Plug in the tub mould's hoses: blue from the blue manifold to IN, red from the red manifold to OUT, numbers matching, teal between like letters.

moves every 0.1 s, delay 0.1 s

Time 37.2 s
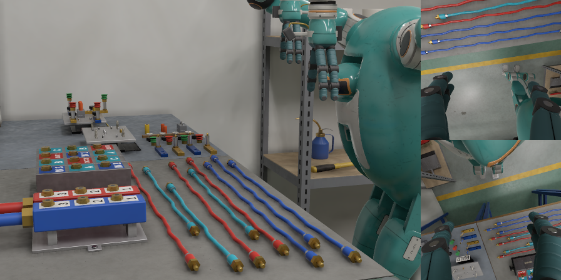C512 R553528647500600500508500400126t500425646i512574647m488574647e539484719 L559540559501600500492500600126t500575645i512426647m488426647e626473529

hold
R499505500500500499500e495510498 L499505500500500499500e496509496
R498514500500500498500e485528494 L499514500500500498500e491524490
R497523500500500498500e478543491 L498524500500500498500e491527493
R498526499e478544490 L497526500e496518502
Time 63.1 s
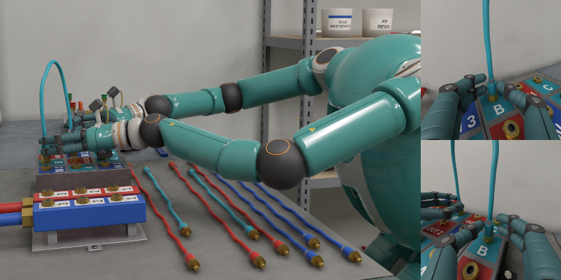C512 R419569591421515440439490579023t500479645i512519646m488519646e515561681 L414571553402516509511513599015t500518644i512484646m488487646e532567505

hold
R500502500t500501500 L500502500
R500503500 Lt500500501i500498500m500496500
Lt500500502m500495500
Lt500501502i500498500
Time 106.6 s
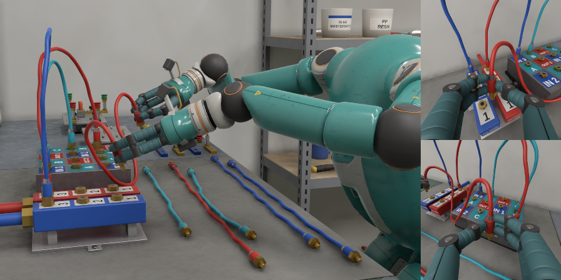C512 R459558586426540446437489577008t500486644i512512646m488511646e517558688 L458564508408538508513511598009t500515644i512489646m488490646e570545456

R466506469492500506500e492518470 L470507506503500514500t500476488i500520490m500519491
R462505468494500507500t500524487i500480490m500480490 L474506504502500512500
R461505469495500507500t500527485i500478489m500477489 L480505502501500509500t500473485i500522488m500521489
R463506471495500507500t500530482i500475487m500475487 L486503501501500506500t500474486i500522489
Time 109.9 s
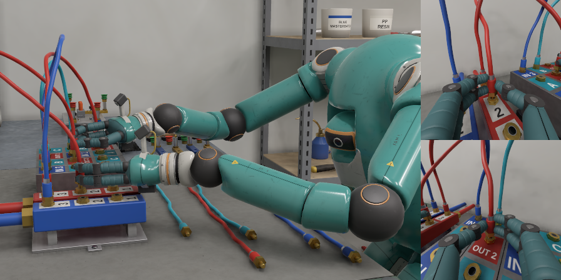C512 R428569560421512440439490579008t500487644i512512646m488511646e514576656 L442574511401507510510510599008t500514644i512488646m488490645e565579471

R498516499 L498516500500500498500
R498516499501500498500 L498516500
R498519499 L497520500500500497500
R497522499 L497523500
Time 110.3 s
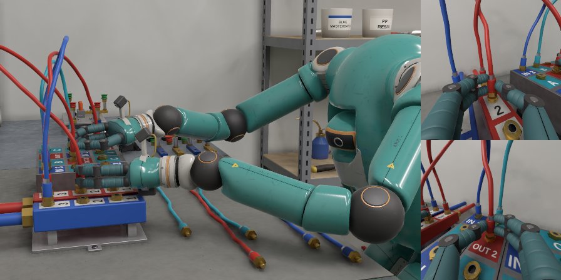C512 R428570560421512440439490578007t500487644i512512646m488512646e514577655 L442575511401506510510511599008t500514644i512488646m488490646e565580472

R496525499502501496500 L497526500500500496500
R496527499 L496528499
R496524499 L496525499
R496522499 L497523499
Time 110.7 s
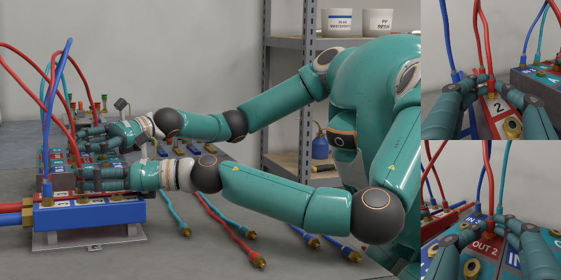C512 R428572560421512440439490579007t500487644i512512646m488512646e515578655 L442577511401506510511511599008t500514644i512488646m488490646e565581473

R498512499501500497500e499499504 L498512499501499497500e501497497
R499502500500500498500e498497505 L500502499501499498500t500477488i500521490m500520491e501494494
R499498501t500522488i500481491m500481491e498497504 L500498499t500492496i500507497m500507497e501495496
R500496501t500506497i500496497m500496497e499496502 L500496499t500501500i500499500m500499500
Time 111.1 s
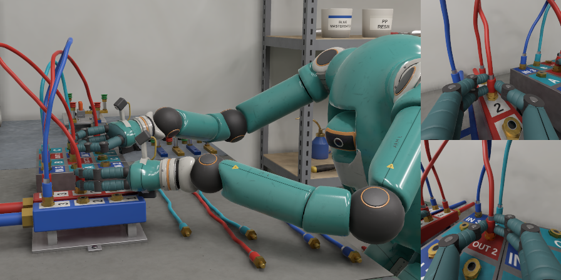C512 R428571560421513440439490579007t500487644i512512646m488512646e514577656 L442576511401507509510511599008t500514644i512488646m488490646e565580471

Rt500494501i500506500m500506500e499496501 L500495499t500502500i500497500m500498500
R500496500t500493502i500508501m500508501 L500496500t500502500i500496500m500497500
Rt500493502i500508501m500508501 Li500496500m500497500
Ri500504501m500505501 Lt500501500
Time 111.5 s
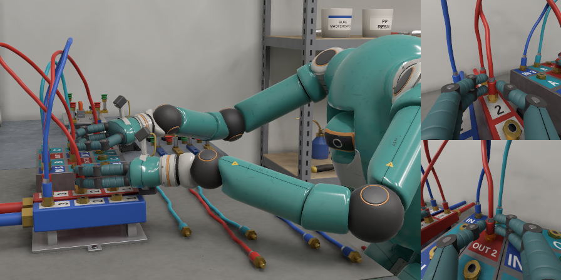C512 R428570560421513440439491579018t500481645i512517646m488517646e514576656 L442575511401507509510511599015t500518644i512485647m488487646e565579471

Rt500499500m500501500
hold
R500503500 L500502500
L500503500
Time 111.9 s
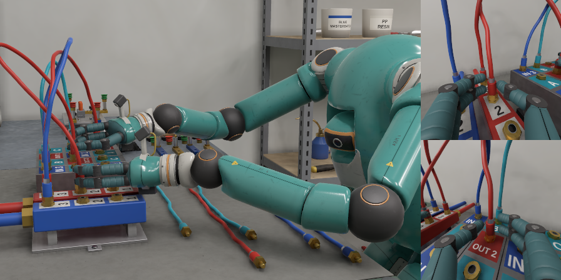C512 R428570560421514440439491579023t500479646i512520647m488520647e514576656 L442575511401507509510511599017t500518644i512483647m488485646e565579471

hold
hold
hold
R510501507502500498500 L502501500
R521499516503500496500 L505500500500500499500
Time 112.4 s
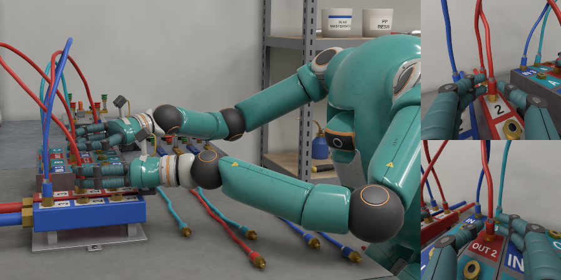C512 R428570560421514440439491579023t500479645i512520647m488519647e514576656 L442575511401507509510511599017t500518644i512483647m488485646e565579471

R528498523504500495500 L508499500500500497500i500498500m500497500
R532497526505500494500e504490534 L510499499499500496500t500500501m500496500
R536496529506500493500e504486537 L514498498499500495500t500501501i500498500
R539495531506500493500e506485538 L519497497499500492500
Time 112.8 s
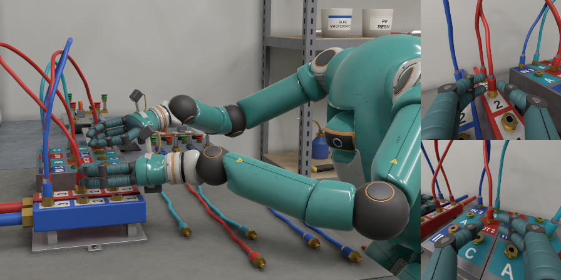C512 R439570569422523441438491578023t500479645i512520647m488519647e516574669 L445575511401511509510511599019t500518644i512482647m488483646e567577468

R540496533507500492500e508483537 L525495497498500489500t500501500
R537494535508500492500e509478535 L528492496496500487500t500501500
R529494535511501493500e506473531 L528493495493500485500
R520496535513501493500e504469526 L526495494491500484500
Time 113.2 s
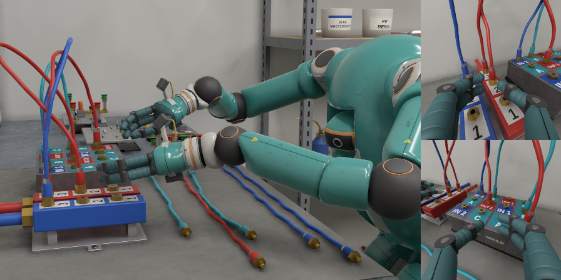C512 R457568583425537445437489577023t500479645i512520647m488519647e519567685 L455573509404526508512512599021t500519645i512481647m488481646e571564460

R513496533515501492500e502467520 L522496494490500484500
R508495531516501492500t500499500i500501500m500502500e500467514 L519495494489500484500t500502500i500498500m500498500
R505496529517501493500e499470509 L517496493488500485500
R503497528517501493500e499474506 L515497493488500486500
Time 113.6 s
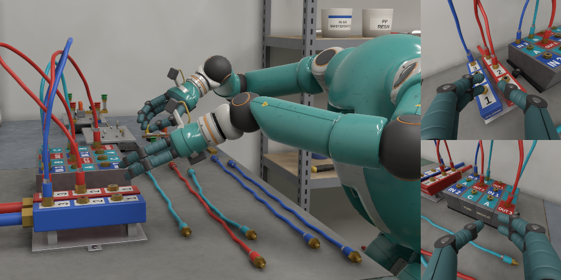C512 R463566598429556456437479575023t500479645i512520647m488520647e520553694 L466571506412548502516524596022t500520645i512481647m488481646e572547455

R501496527517501493500t500499500e498476503 L514496494488501486500
R500497527517501493500e498478501 L513498494487501485500
R499498526517501493500 L512498493487501486500
R499499525517500493500 L512498494488502486500
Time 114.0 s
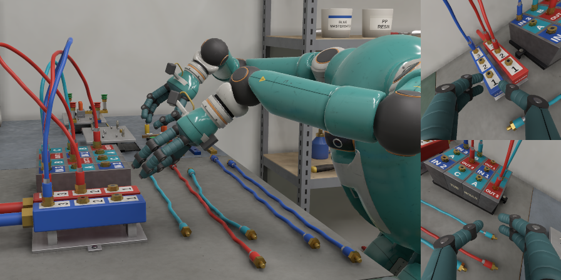C512 R465565611436572474435467569026t500478645i512521647m488521647e520543696 L473570503425565492523538590025t500522645i512479647m488480646e570539456

R499500525517499493500 L512500494488503486500
R499501525516497493500 L511501494488504486500
R499504524515495492500 L510503494490506486500
R499506523514494491500 L510504494491508486500
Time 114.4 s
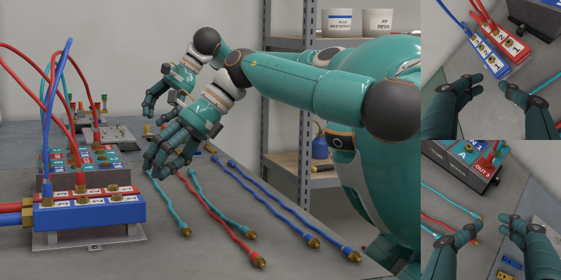C512 R465565623444582492430458558026t500478645i512521647m488521647e519537696 L478570500439577482536548580025t500522645i512479647m488480646e566535458

R499507521512493491500 L510506494491509486500
R499508519511492492500 L509507495492510486500
R498509518511491491500 L508507495494510486500
R498510517510490491500 L507508495495511486500
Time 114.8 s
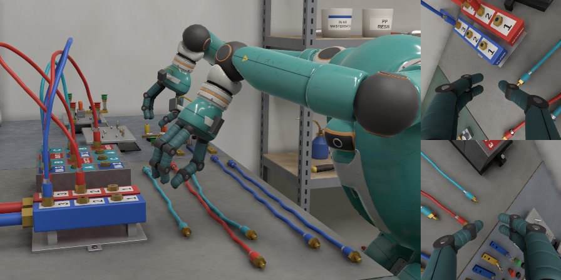C512 R465568632456590503419459542026t500478645i512521647m488521647e520534696 L483572497454586479557547567025t500522645i512479647m488480646e563533459

R499511516508489491500 L506509495496512487500
R499512515507489491500 L506510496496513487500
R499512514507489490500 L506510497497513487500
R499513513506488490500 L505511496498513487500
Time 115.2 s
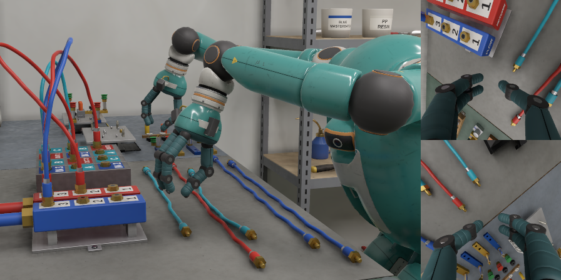C512 R464573640468594509409467523026t500478645i512521647m488521647e520534697 L486576495468593480577538552025t500522645i512479647m488480646e562533460

R499513511505488490500 L504512496498513487500
R499514511505488490500 L504512497499513487500
R499514510504488491500 L504511497500513488500
R499514509503488491500 L504511497500513489500e494500504
